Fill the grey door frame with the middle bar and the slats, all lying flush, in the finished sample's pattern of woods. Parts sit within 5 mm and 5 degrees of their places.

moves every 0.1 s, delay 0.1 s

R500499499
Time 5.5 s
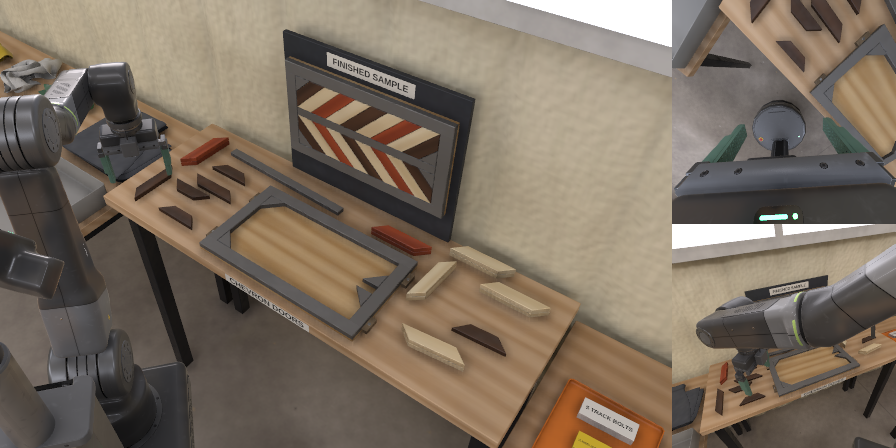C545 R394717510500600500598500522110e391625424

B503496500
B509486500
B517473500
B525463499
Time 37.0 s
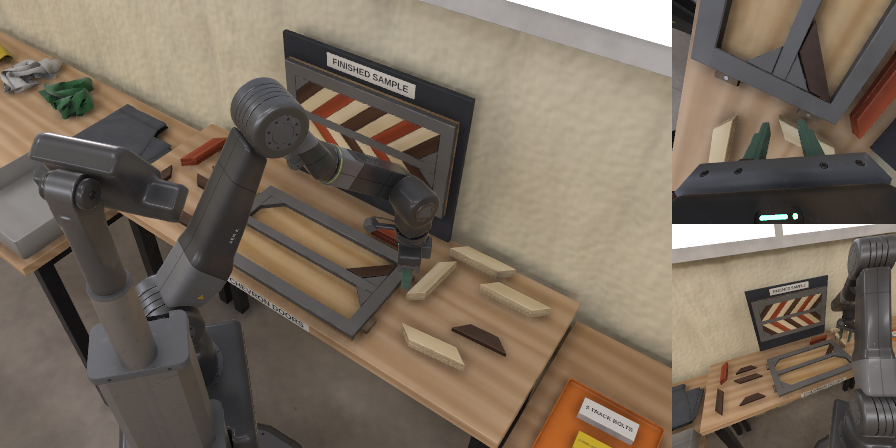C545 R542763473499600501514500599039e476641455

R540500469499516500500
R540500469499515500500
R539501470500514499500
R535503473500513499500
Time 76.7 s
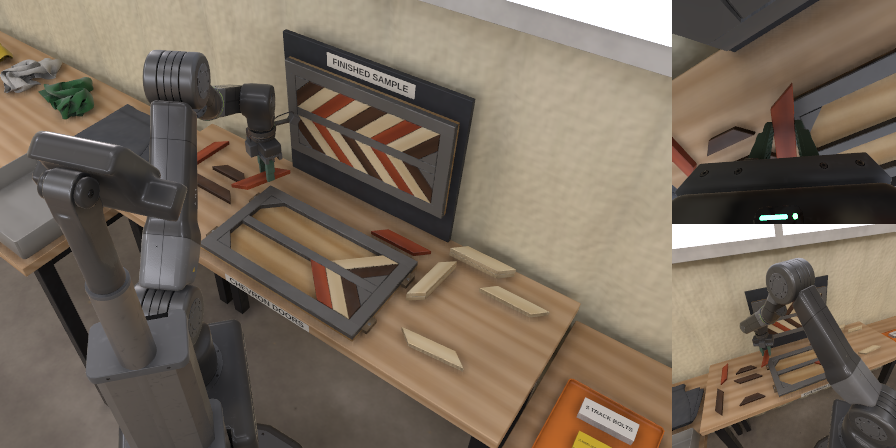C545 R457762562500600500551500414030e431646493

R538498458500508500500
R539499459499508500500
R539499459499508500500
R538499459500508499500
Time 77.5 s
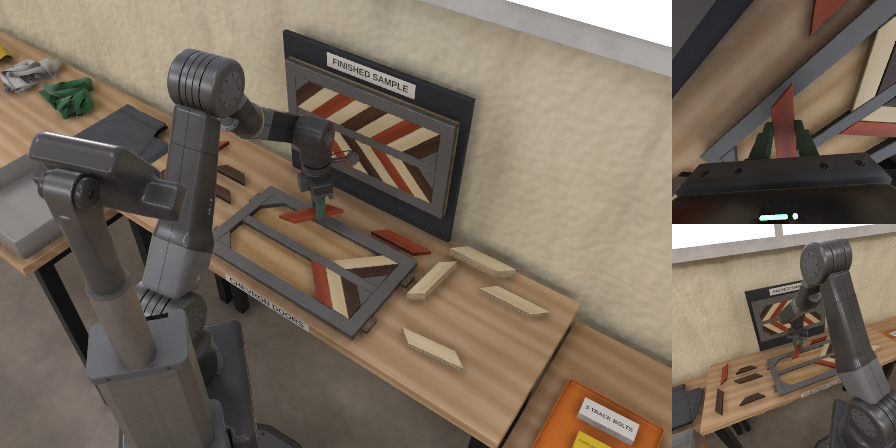C545 R492762526500600500529500404030e448638477

R536501461500507499500
R531504466499506500500
R525508472499506500500
R517511481
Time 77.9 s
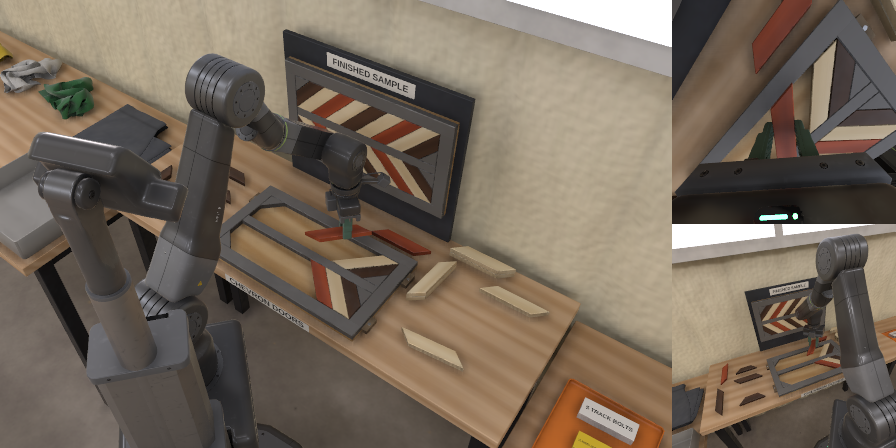C545 R509764509499600500517500401030e459639470

R509513489500502499500
R503511495
R500507498
R499503500
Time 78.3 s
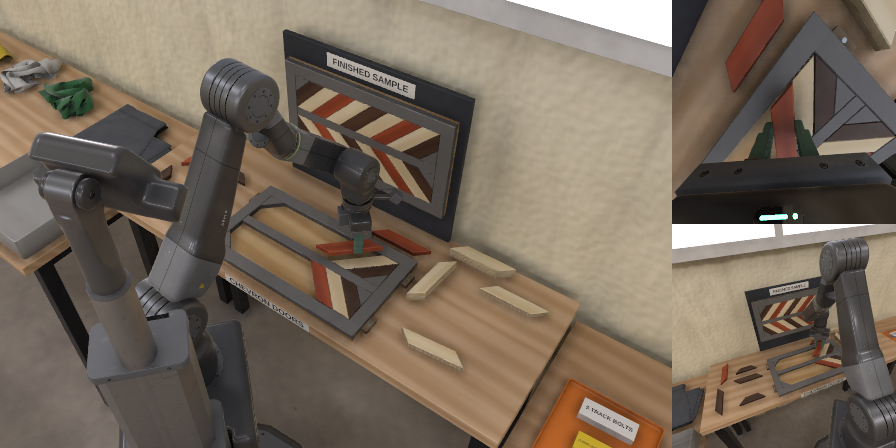C545 R513768505500600500514500401030e462640471

R499501500
hold
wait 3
R499500500
hold
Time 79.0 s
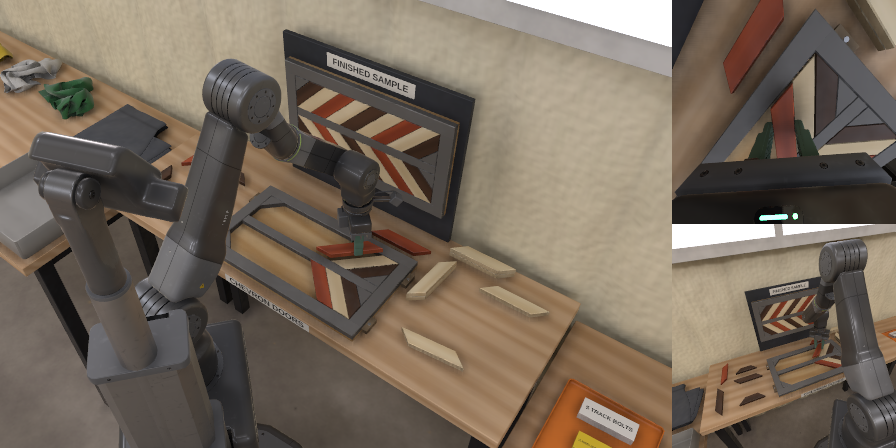C545 R513770505500600500514499401030e462641472

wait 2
R499500500
R499503499
R499505499
R499505499
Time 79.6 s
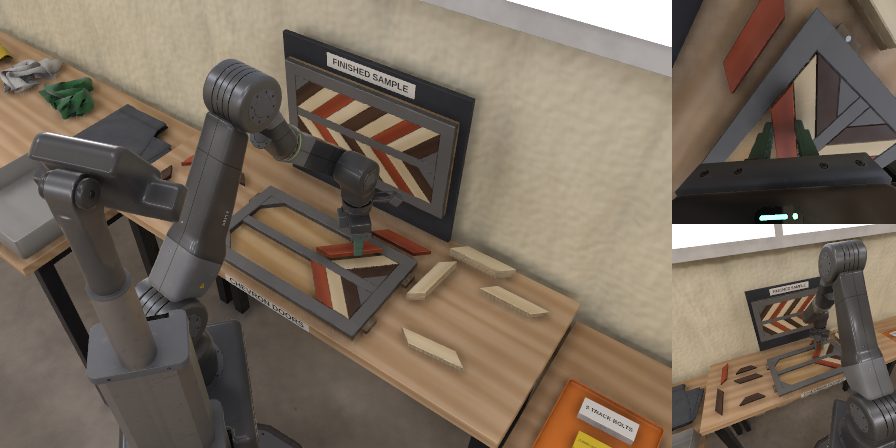C545 R513771505500600500514499401030e463642473

R499504499
R500503498
R502503498
R501502498
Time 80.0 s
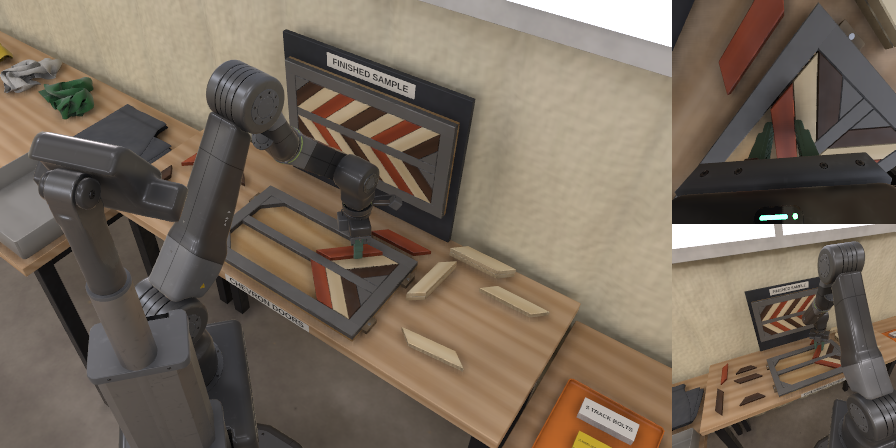C545 R513773505500600499514499401030e464642473

R500501499500500500510
R499500499500500500509
hold
hold
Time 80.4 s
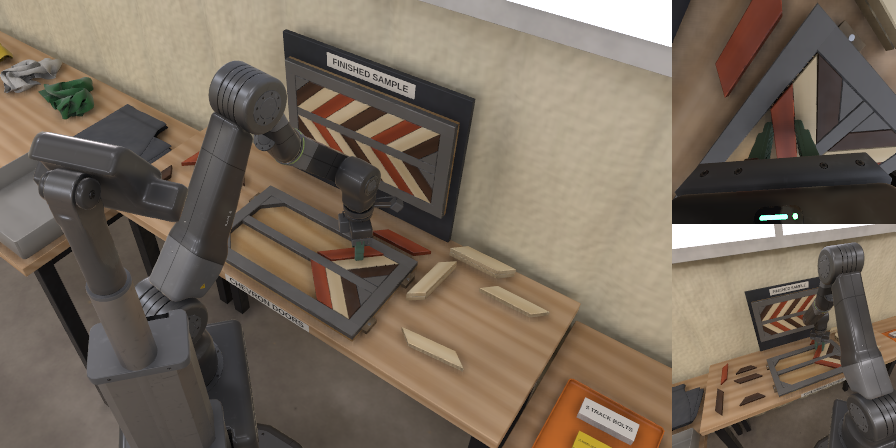C545 R514773504500600499514499401030e464643474

hold
hold
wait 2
R499494500
R501487499500499500500
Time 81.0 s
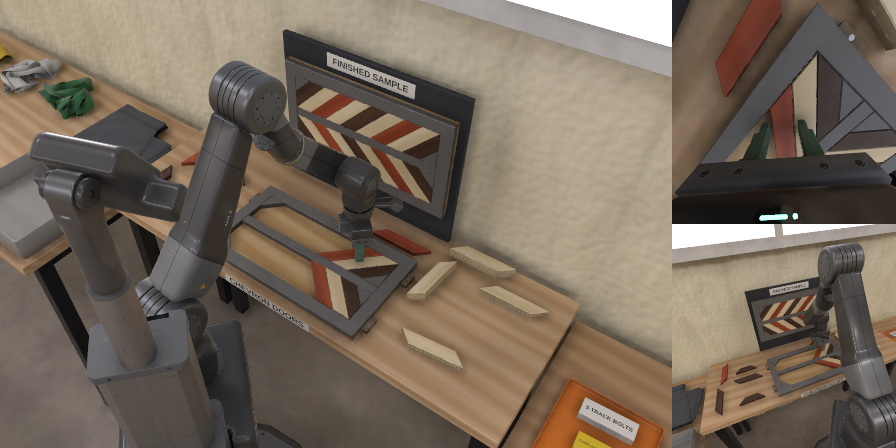C545 R514773504500600499514499401039e464643473

R507479497500496500500
R515474493500493500500
R528478488500488500500
R539487484500483500500
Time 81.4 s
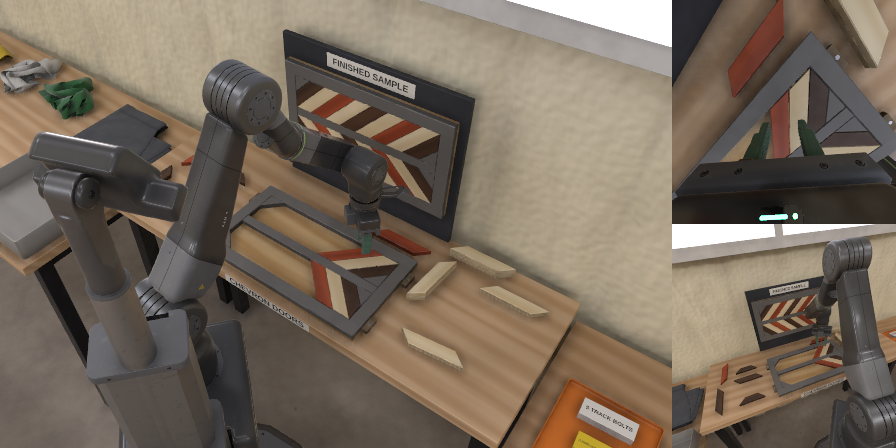C545 R519764503500600500522500402039e463640469

R544495483500481500500
R544498483500481500500
R543499483500481500500
R543500483500481499500
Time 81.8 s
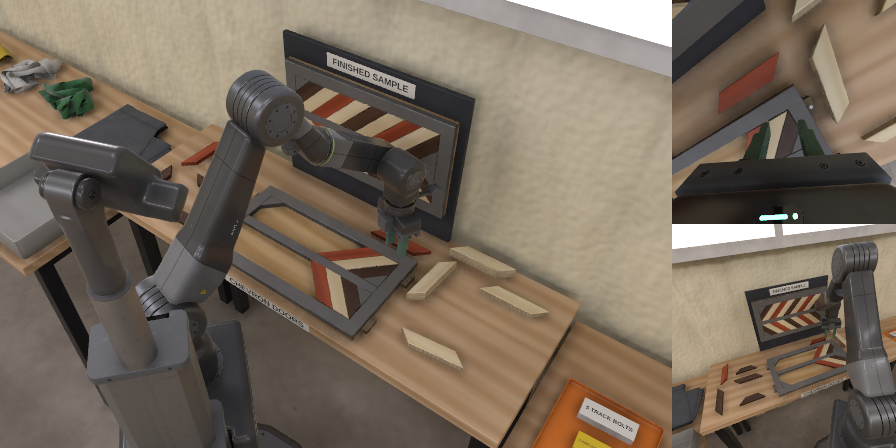C545 R538762496500600500548500412039e472643466

R540502484500482499500
R536504486500483500500
R530508489500486500500
R522512491500490499500
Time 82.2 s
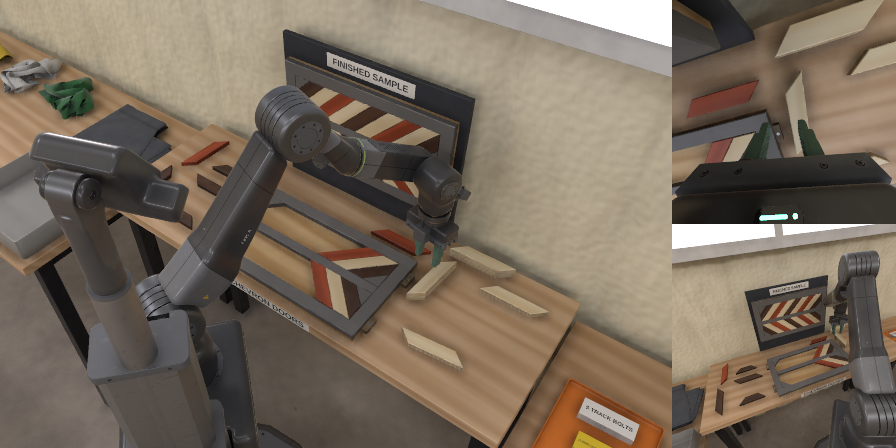C545 R555763490499600500570500428039e483650464

R512513495500495499500
R504511498
R500507500
R499504500
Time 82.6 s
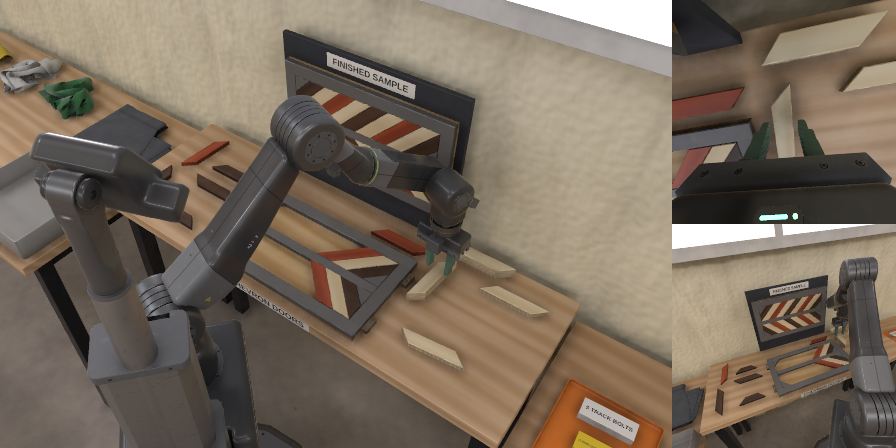C545 R560769488500600500574500433039e489655465

hold
hold
hold
R498503499500499500500
R497507499
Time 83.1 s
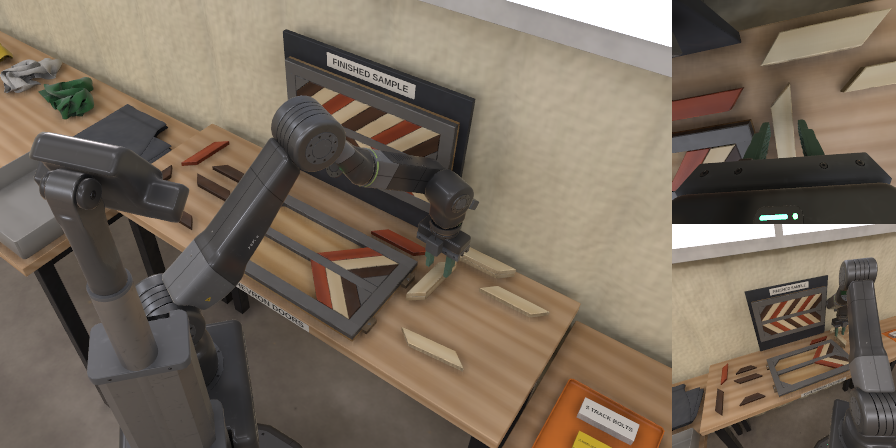C545 R560770488500600500575500433039e489655465

R497509499
R498507500
R499504500
hold
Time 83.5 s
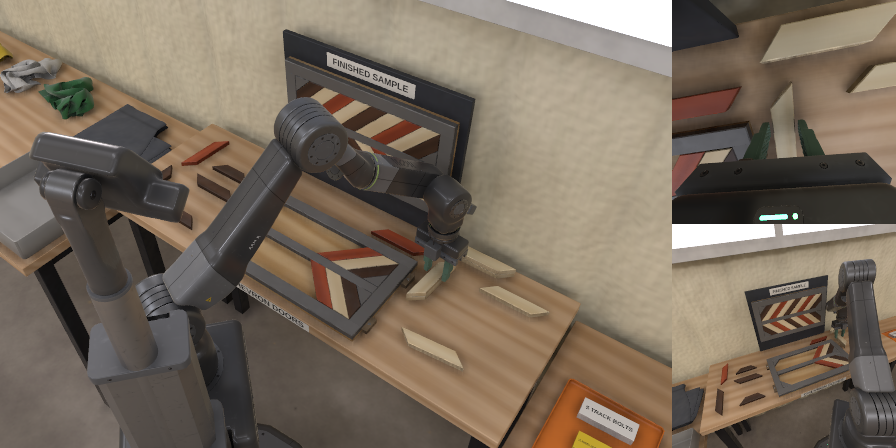C545 R560773488500600500575500434039e490657466

hold
R499499500500500500481
hold
hold
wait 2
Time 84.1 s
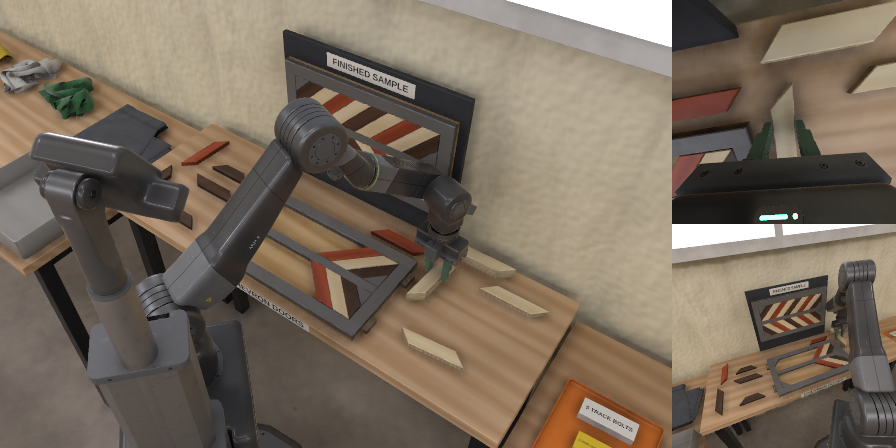C545 R560773488500600500575500434031e490657466

hold
R499498499
R499494499
R498488500
R492480503500502500500
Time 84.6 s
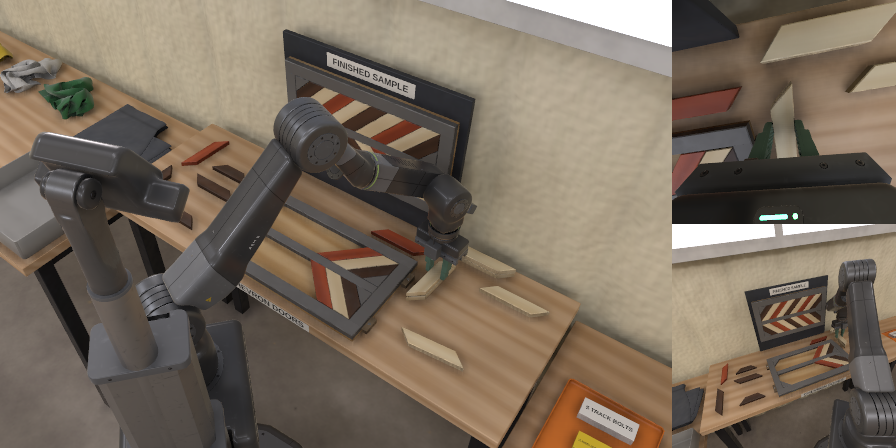C545 R560772488500600500575500434030e490656466

R483475507500506500500
R469478513500511500500
R457485518500515500500
R451492522500517500500
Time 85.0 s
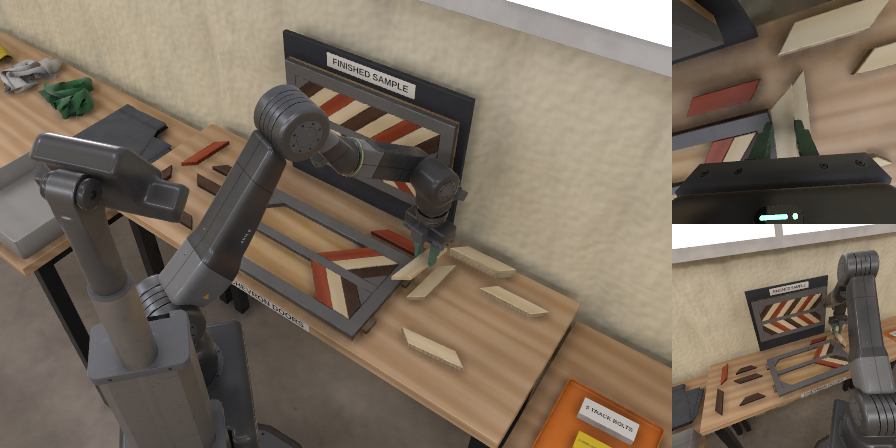C545 R550763492500600500566500425030e482650465

R449497523500518500500
R449500522500519500500
R449500522500519500500
R450500521501518501500
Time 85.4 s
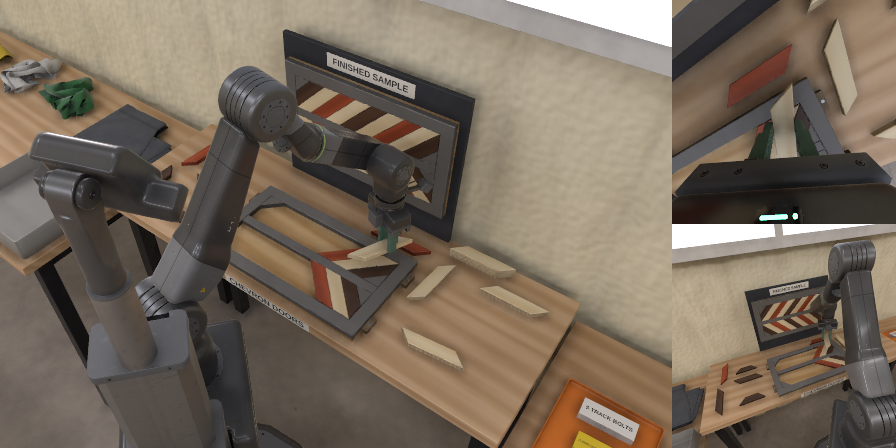C545 R528762501501600499543499410030e469642468

R452501520501517501500
R459504517500515500500
R467508514500512500500
R478512509500508501500
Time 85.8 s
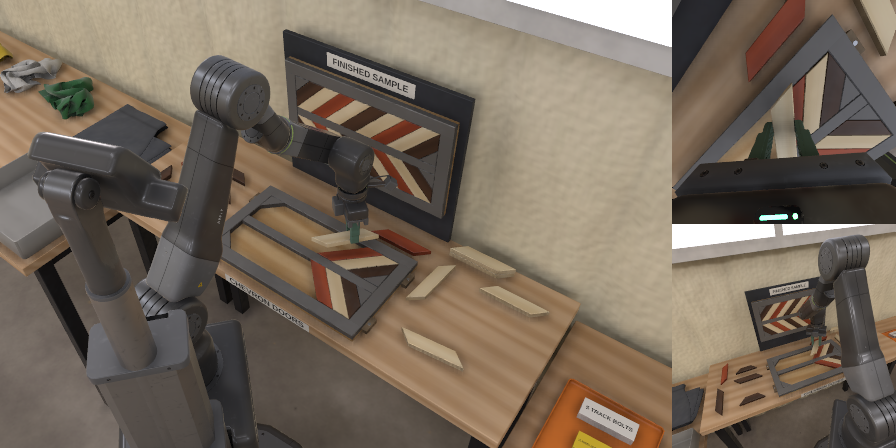C545 R509764510501600499521499402030e458638470

R487513505500504501500
R494510502501502500500
R498506500
R499504499
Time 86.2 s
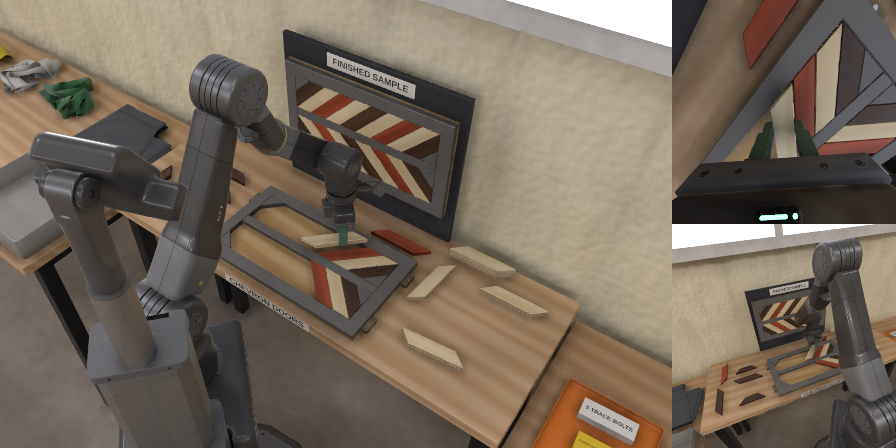C545 R504769512500600500514500401030e457640474

hold
R499500499
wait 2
R500501499
R500503499
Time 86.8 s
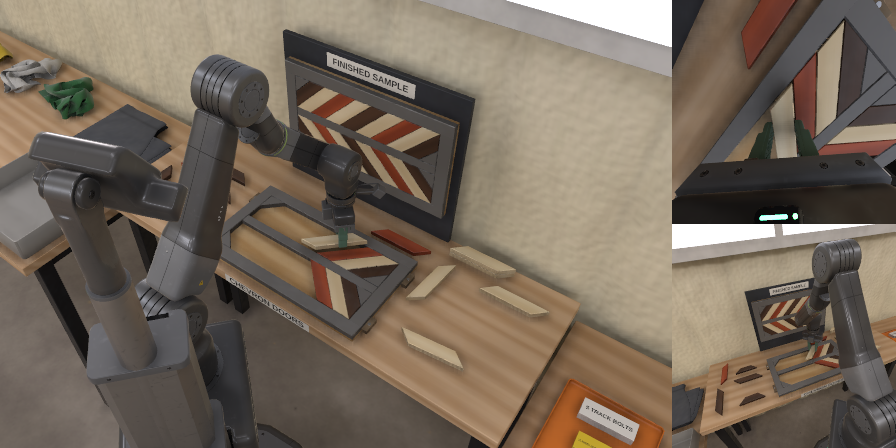C545 R504770512500600500515500401030e457640475

R499504499
R499504499
R500504499
R501504498
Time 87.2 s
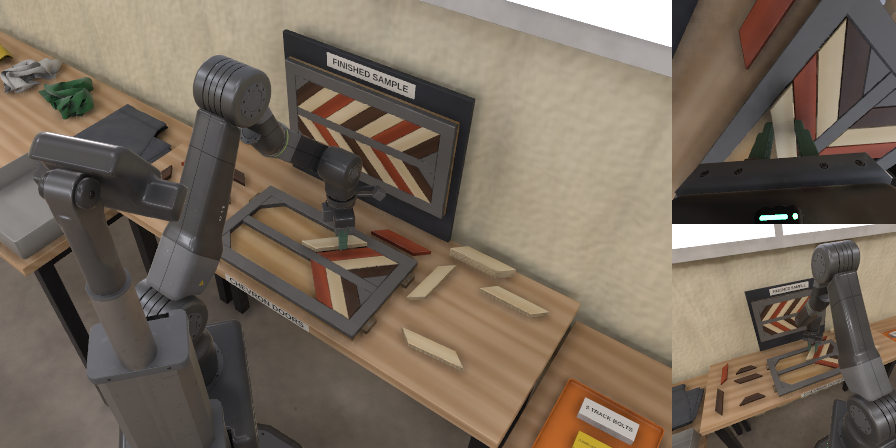C545 R504772512500600500515500401030e458641475

R501503498
R500502498
R500501499500500500510
R500500499500500500509
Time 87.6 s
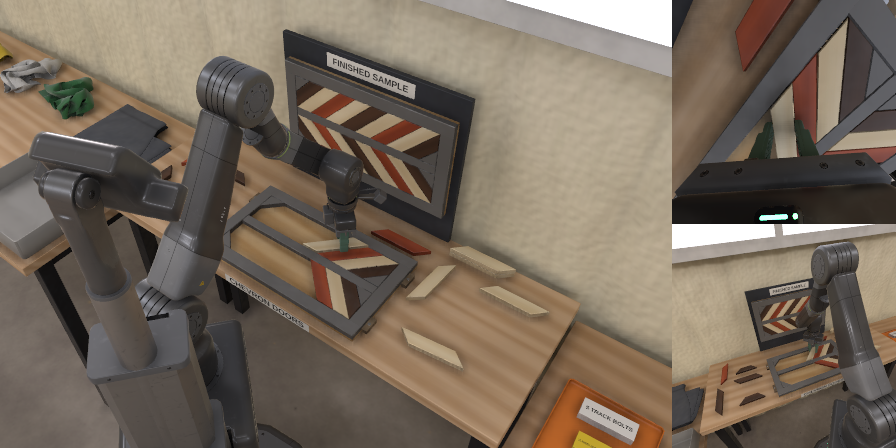C545 R505773511500600500515500401030e459642476

hold
hold
hold
hold
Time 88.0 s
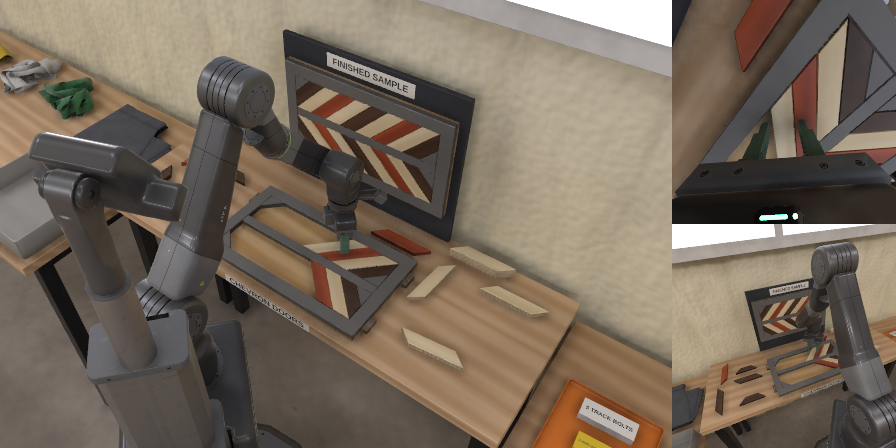C545 R505773511500600500514500401039e459642476

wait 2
R499495499
R500489499500501500500
R505481497500502500500
R512476494500503500500
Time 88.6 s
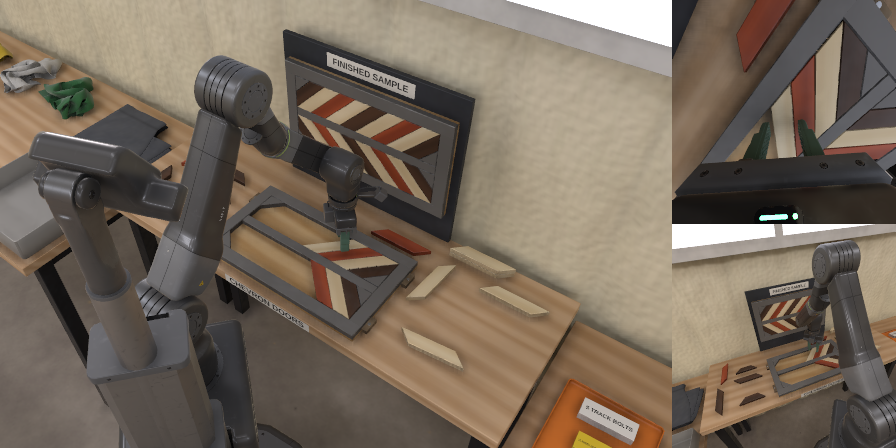C545 R505770511500600500514500401039e458641475

R526478488501506500500
R538484483502510500500
R545492480502512500500
R547497479502512499500
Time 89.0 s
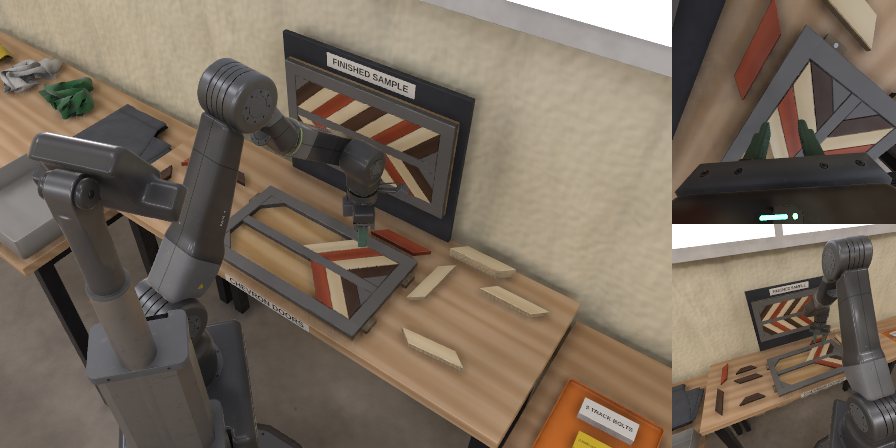C545 R518762506500600502502502400039e461639469

R548499479502512499500
R548499479502512499500
R548499480502512499500
R547499480502512499500
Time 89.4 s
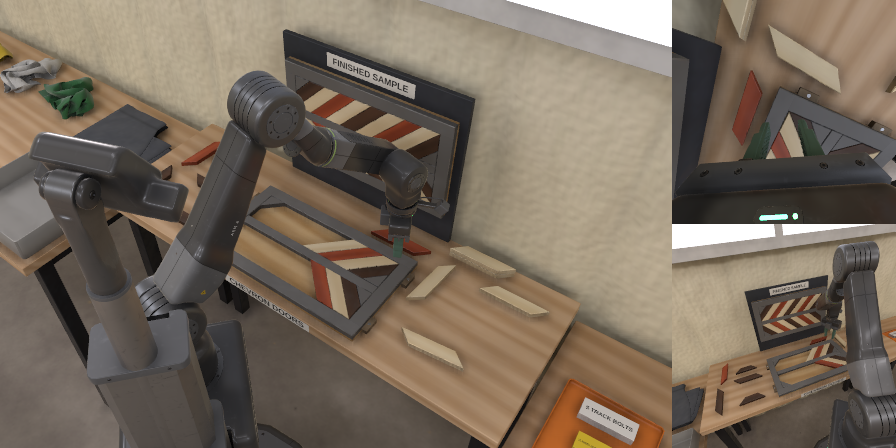C545 R540762497501600505484505401039e473643465

R547500479502512499500
R548500480502512499500
R549499482502512499500
R549499486502512499500
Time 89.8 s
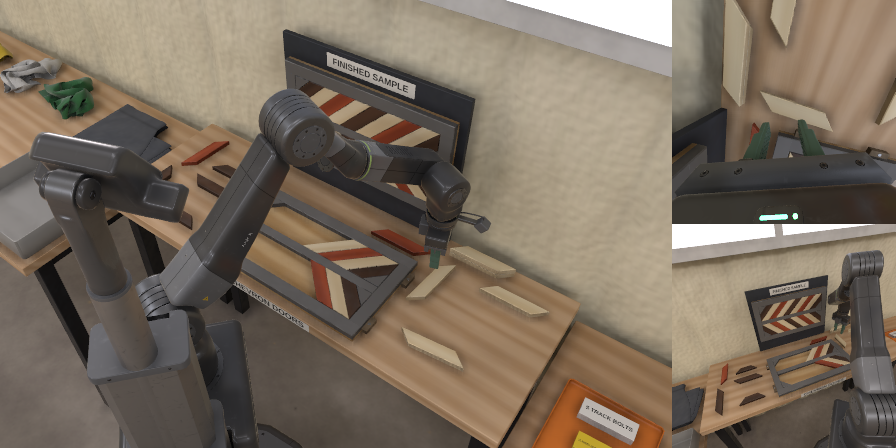C545 R561762489502600508467508406039e485650462

R550499495502513498500
R549500505502513498500
R541501515502512498500
R532503521502510498500
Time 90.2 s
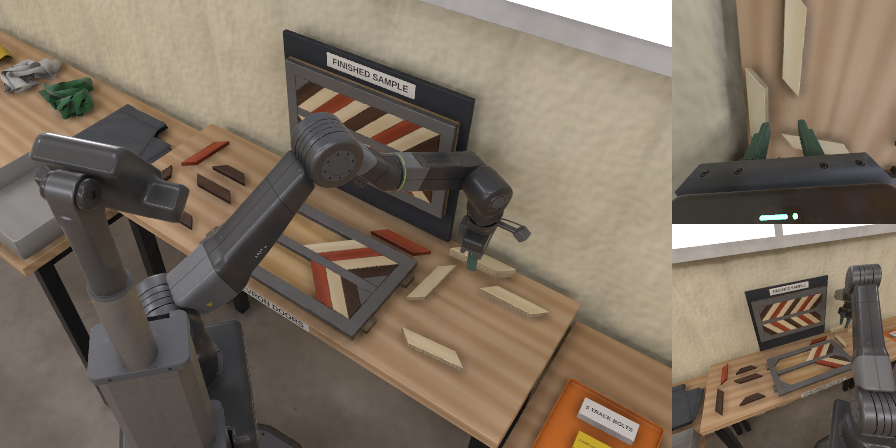C545 R583762488506599510449512415039e497661461

R523507520501507499500
R515511513501504499500
R507511507501502499500
R502508502
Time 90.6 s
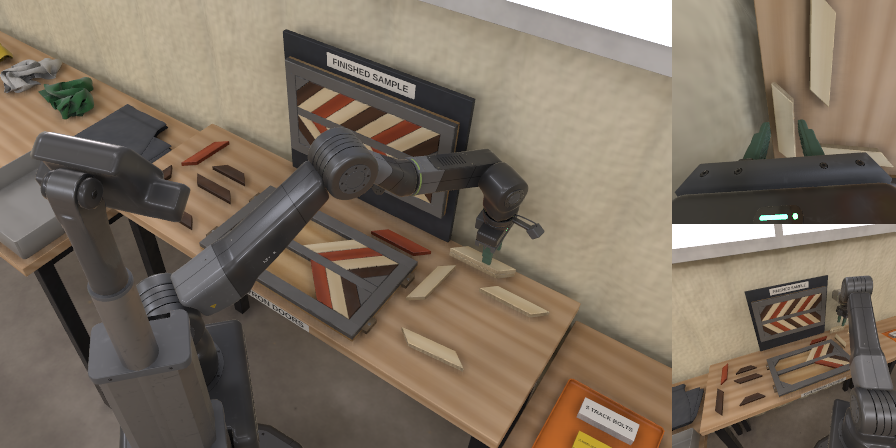C545 R592766496508599511442513420039e504672466

R500506500
R499504500
hold
hold
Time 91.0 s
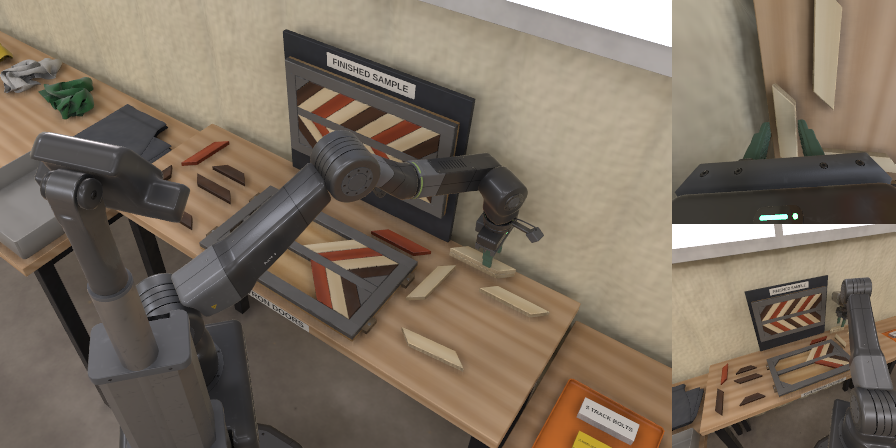C545 R593769496508599511442514420039e505674466

hold
R498502500
R498505500500501500500
R498508500
R498510500
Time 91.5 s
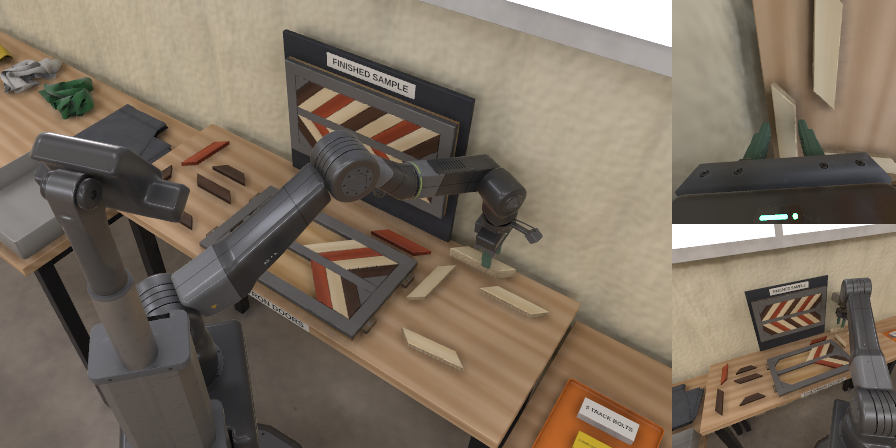C545 R592770496508599511441514420039e505675467

R498508500
R499505500
hold
hold
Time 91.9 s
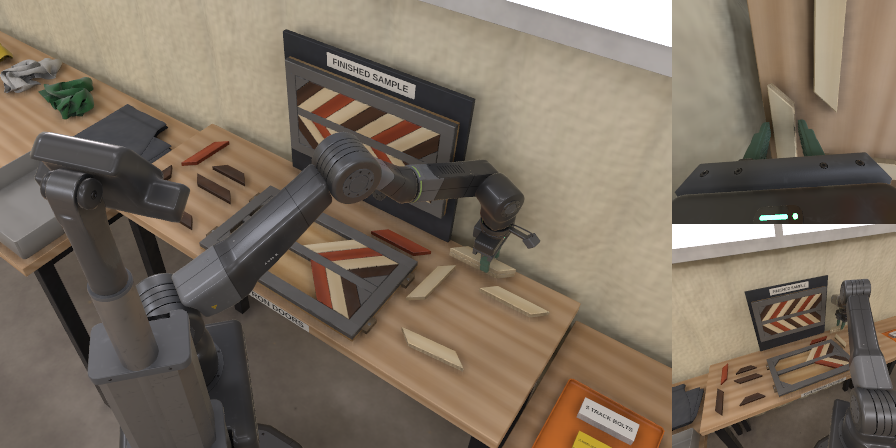C545 R592773496508599511441514421039e506676467

R499499500500500500481
hold
hold
hold
hold
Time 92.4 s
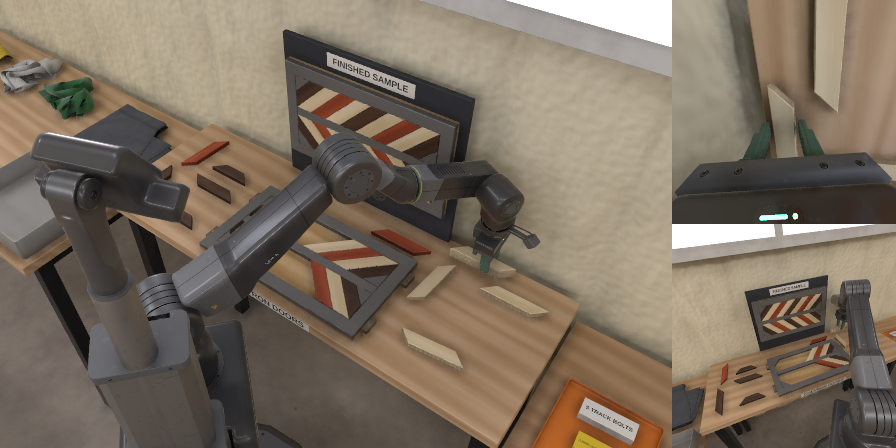C545 R592774496508599511441514421034e506676467

hold
R499498499
R499495499
R498489499
R497479498500501499500
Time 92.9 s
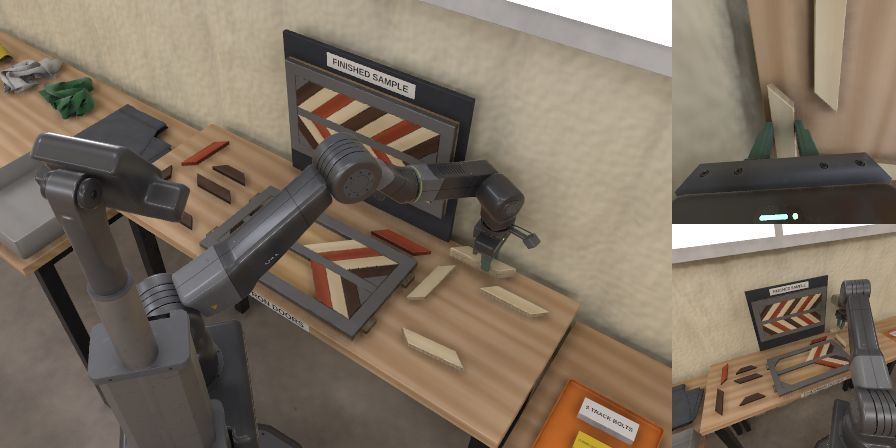C545 R592773496508599511441514421031e506676467

R492472495500502499500
R479476487500505500500
R465485480500508501500
R454492482500510501500
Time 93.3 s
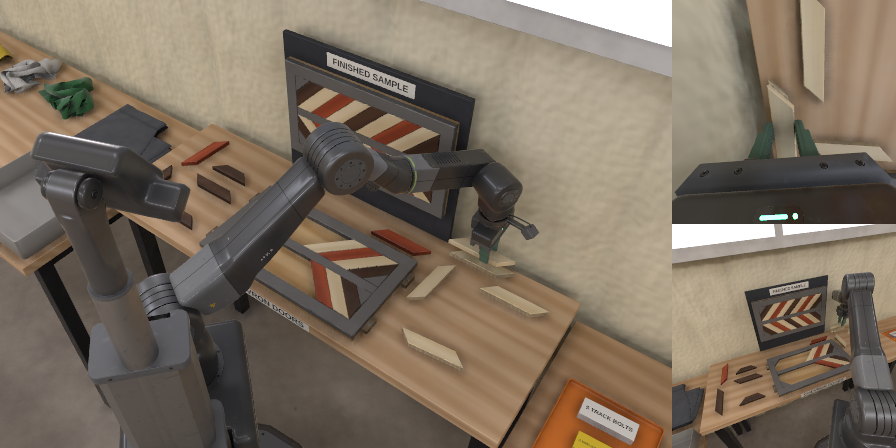C545 R586763492509599511437514424031e498663463

R449497489499511500500
R447499495499511500500
R446500497500511500500
R446499498500511501500
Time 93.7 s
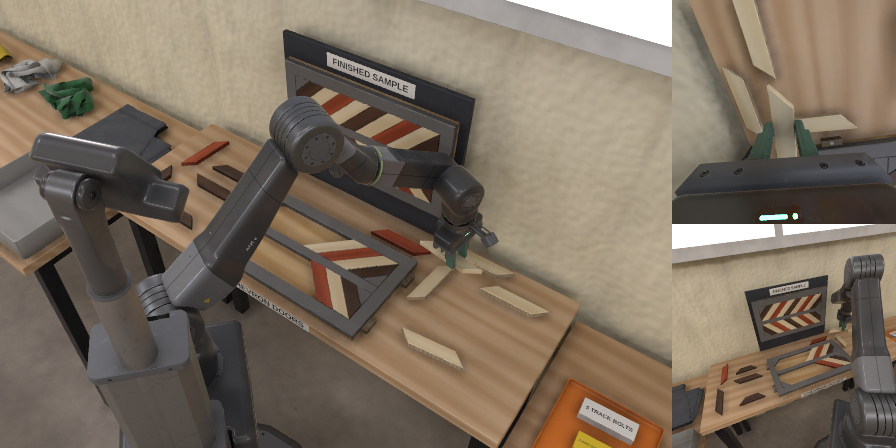C545 R567762488511599509426514434031e487651461

R446499498500510501500
R447499498500510500500
R447499498500511500500
R446499498500511501500
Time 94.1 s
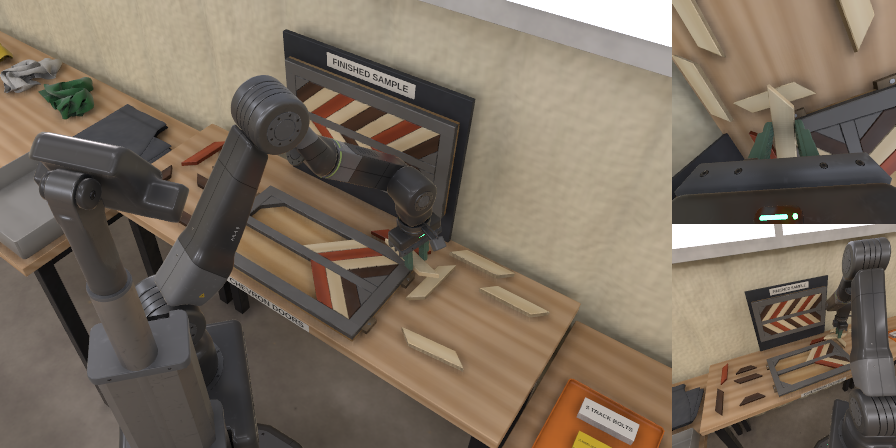C545 R544762487512599507417514446031e473641459

R446500498500511501500
R447500497500510500500
R447499497500510500500
R446499498500511500500
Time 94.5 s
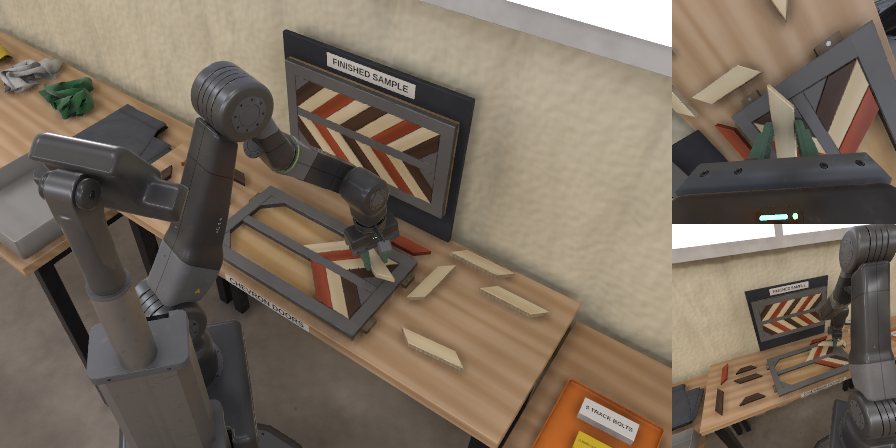C545 R518762485513599505408514462031e455632456

R446500498500511501500
R449501498500510501500
R453502498500510500500
R460506498500508500500
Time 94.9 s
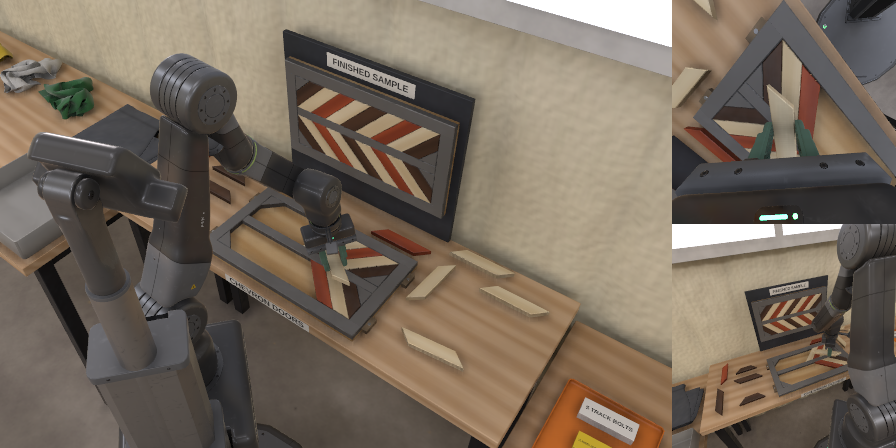C545 R498762484514599503404514475031e446628454

R468510499500506501500
R479513499500504501500
R489513499
R496510500501501500500
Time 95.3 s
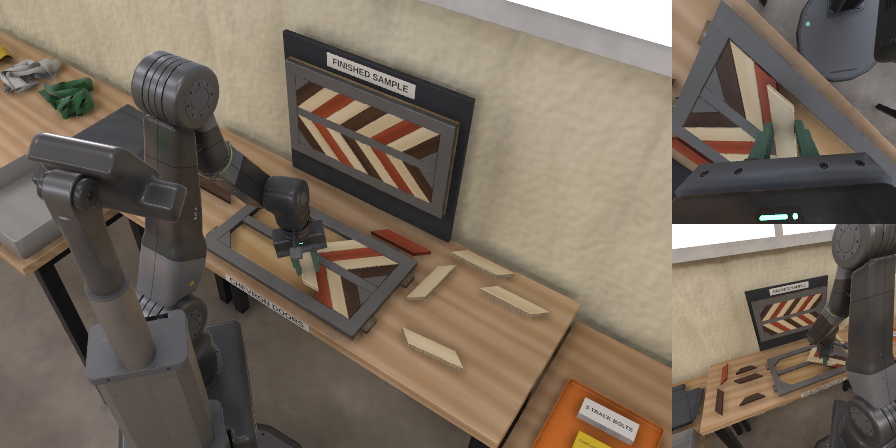C545 R484766484514599501402514485031e441628456

R499506500
R499503499
R499502499
hold
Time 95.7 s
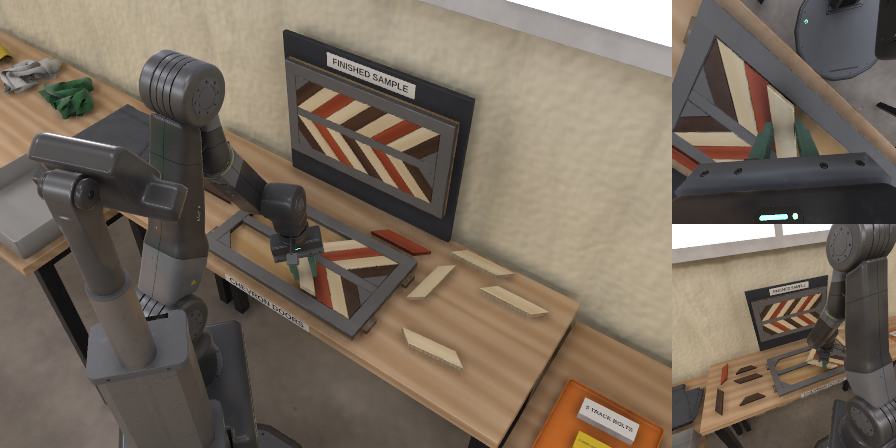C545 R483770483513599502402514486031e442629459

hold
R500499500
hold
hold
R499502500
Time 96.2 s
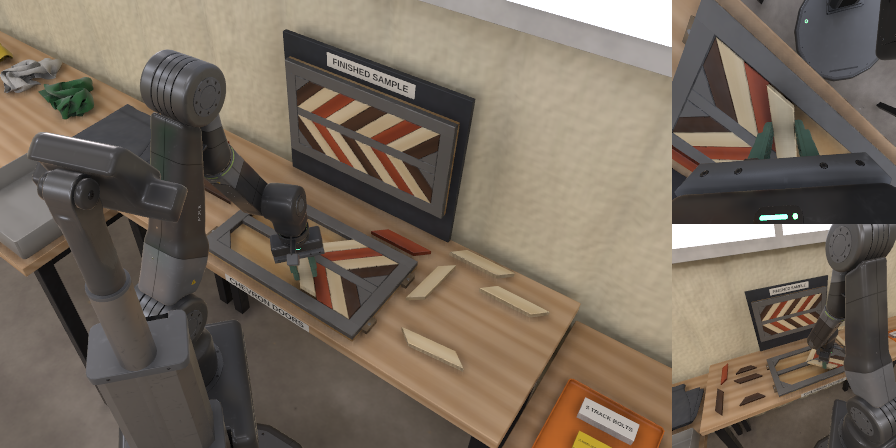C545 R483770484513599502402514486031e442629459

R500504500
R500505500
R500505500
R500505499
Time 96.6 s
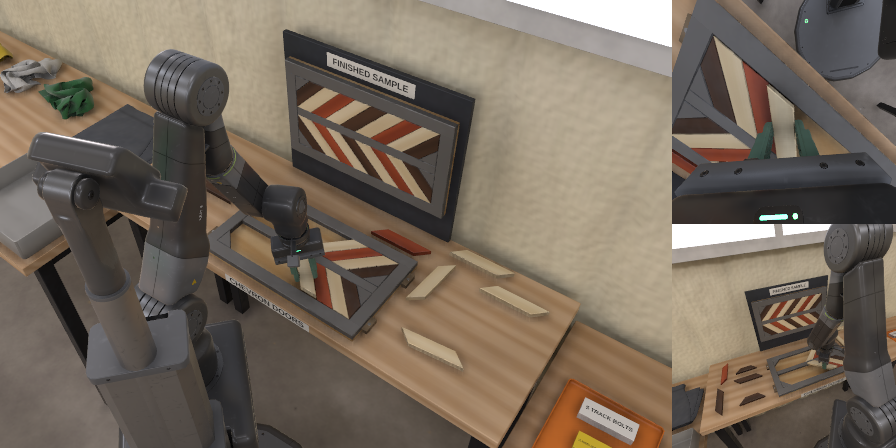C545 R484771484513599502402514486031e444630461

R501504498
R501503498
R500502499500500500510
R499501500500500500509
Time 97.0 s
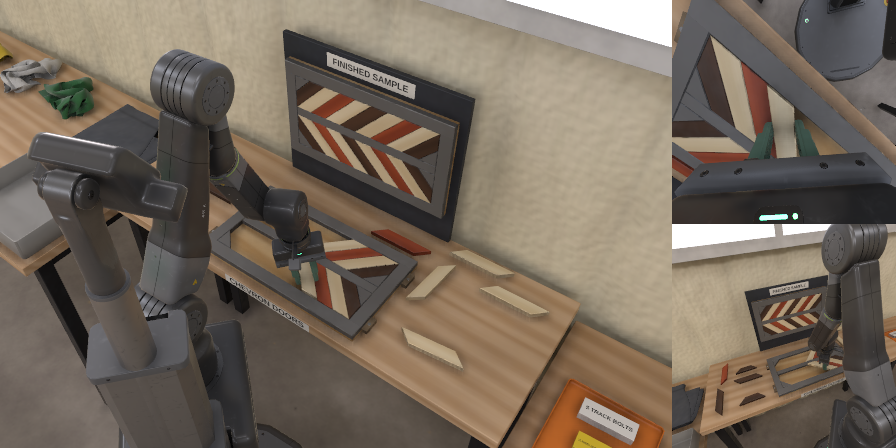C545 R484773483513599502402514486031e445631463

hold
hold
hold
hold
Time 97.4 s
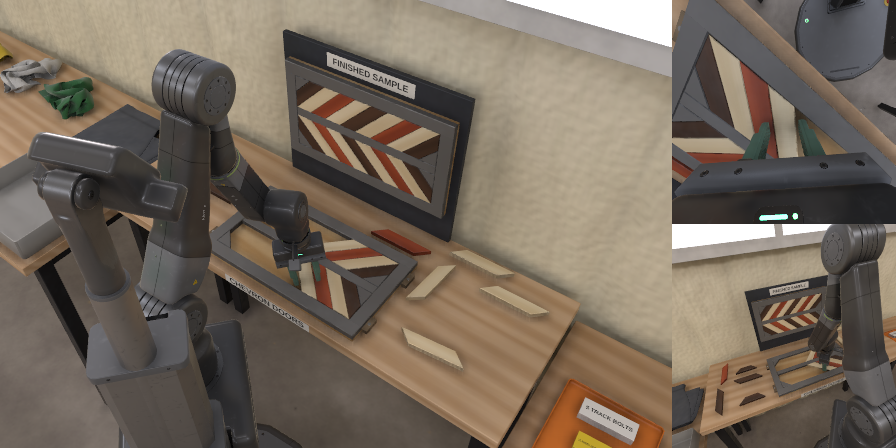C545 R484774483513599502402513486040e446631463

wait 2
R499495499
R498488500
R495479506500498500500
R489474514500496500500
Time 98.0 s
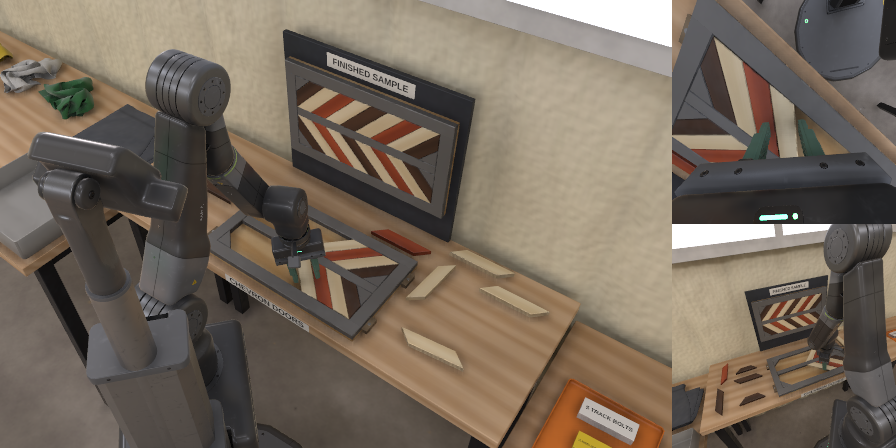C545 R484770484513599502402513485040e444630461

R480478526500493501500
R471485537499490502500
R467493544499488502500
R466498545500488502500
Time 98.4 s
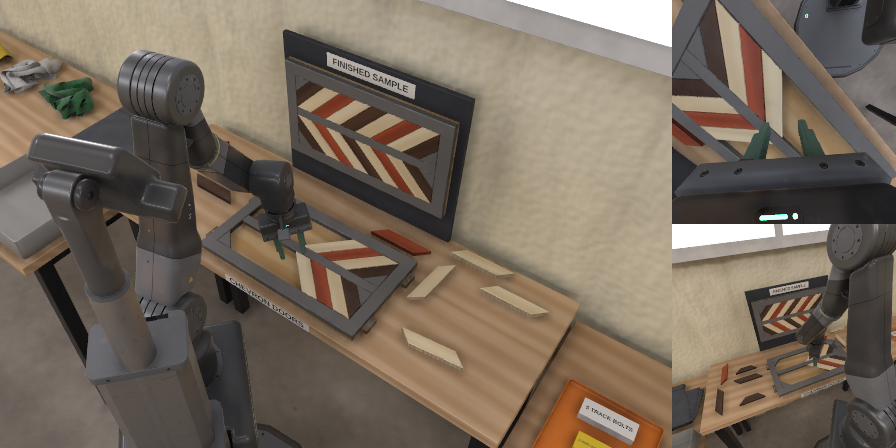C545 R474762496512599503404512474040e435627456

R466500545500488502500
R465500545499488503500
R465500545499488503500
R465500545500487503500
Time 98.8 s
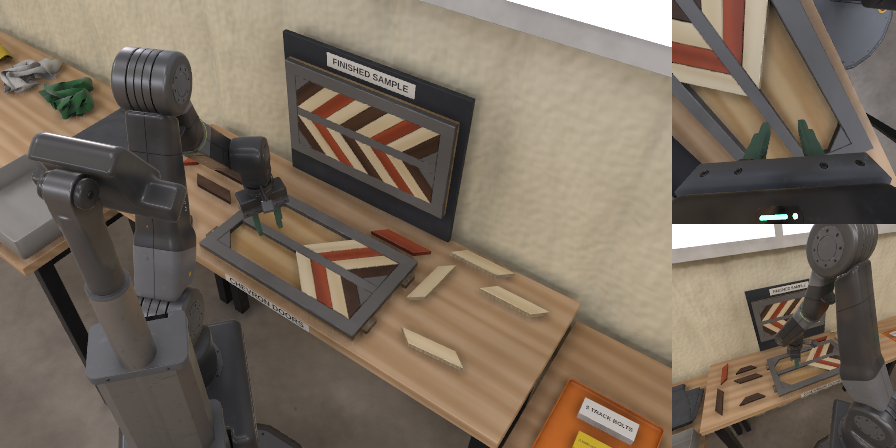C545 R457762518508600503411508455040e428630466

R466500545500487502500
R466501544499488502500
R466501544499488502500
R466500544499488502500
